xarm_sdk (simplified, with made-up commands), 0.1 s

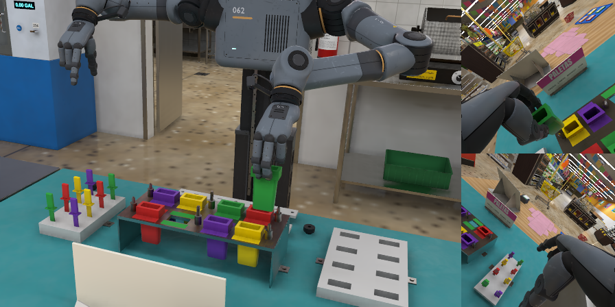R 463 -392 370, 0 0 -100, 100 0 0, 71, tips 17 -13 122, 29 105 124, 6 44 75, -13 40 67. L 650 125 257, 1 0 -100, -100 9 -1, 27, tips 17 -23 123, 25 -67 125, 6 -66 125, -13 -42 57. Base. Camera 1538 260 622, -91 -22 -35, -25 97 4
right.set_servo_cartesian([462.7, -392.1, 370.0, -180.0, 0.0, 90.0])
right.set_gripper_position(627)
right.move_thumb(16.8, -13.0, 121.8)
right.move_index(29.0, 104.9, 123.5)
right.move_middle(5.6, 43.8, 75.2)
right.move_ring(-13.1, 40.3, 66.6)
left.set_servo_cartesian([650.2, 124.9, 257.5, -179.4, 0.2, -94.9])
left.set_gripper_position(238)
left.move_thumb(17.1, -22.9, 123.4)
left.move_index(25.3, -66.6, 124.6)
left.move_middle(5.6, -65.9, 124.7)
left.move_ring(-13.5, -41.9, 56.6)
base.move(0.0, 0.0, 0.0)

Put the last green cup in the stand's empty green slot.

right.set_servo_cartesian([462.6, -392.2, 370.0, -180.0, 0.0, 90.0])
right.set_gripper_position(628)
right.move_thumb(16.8, -12.7, 121.9)
right.move_index(29.1, 105.0, 123.5)
right.move_middle(5.6, 43.6, 75.7)
right.move_ring(-13.0, 40.3, 66.4)
left.set_servo_cartesian([645.1, 70.6, 262.3, -179.5, 0.1, -95.0])
left.set_gripper_position(109)
left.move_thumb(18.6, -39.1, 119.6)
left.move_index(24.3, -59.8, 122.7)
left.move_middle(5.6, -57.2, 121.9)
left.move_ring(-13.2, -41.1, 57.1)
